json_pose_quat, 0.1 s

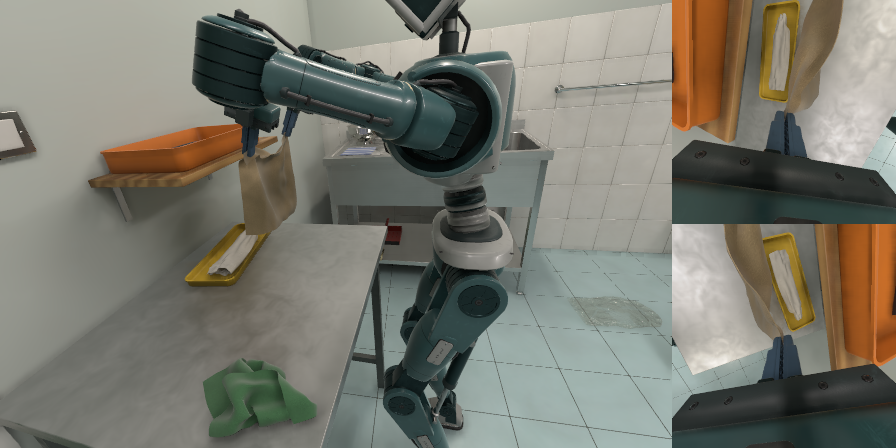R 477 -133 1196, 41 15 -90, 91 0 42, 2. L 478 98 1194, 41 -14 -90, -91 0 -41, 2. Base. Camera 66 767 1330, 28 -86 -42, -96 -26 -10
{"right": {"position": [0.477, -0.133, 1.196], "rotation": [0.100, 0.679, 0.699, 0.203], "gripper": 0.002}, "left": {"position": [0.478, 0.098, 1.194], "rotation": [0.100, -0.681, 0.699, -0.196], "gripper": 0.002}, "base": [0.000, 0.000, 0.000]}

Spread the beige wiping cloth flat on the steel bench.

{"right": {"rotation": [0.100, 0.679, 0.698, 0.203], "gripper": 0.001}, "left": {"rotation": [0.100, -0.680, 0.699, -0.196], "gripper": 0.000}}
